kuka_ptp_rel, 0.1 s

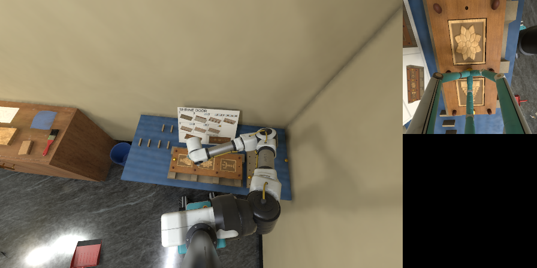R joints 64 31 -103 122 56 -81 -36, 378 -19 93, 0 0 -100, -68 73 0, 0, tips 0 -5 199, 5 3 199, -4 2 200. Torso joints 529. Base. Camera 31 -15 1233, 43 -5 -90, -13 -99 0

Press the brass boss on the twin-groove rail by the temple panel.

PTP_REL {A1 0.74, A2 0.24, A3 0.62, A4 1.20, A5 0.92, A6 -0.90, A7 0.41}
SET_thumb({thumb_x 0.0, thumb_y -3.4, thumb_z 1.0})
SET_index({index_x 4.7, index_y 2.6, index_z 1.7})
SET_middle({middle_x -4.2, middle_y 2.7, middle_z 1.2})
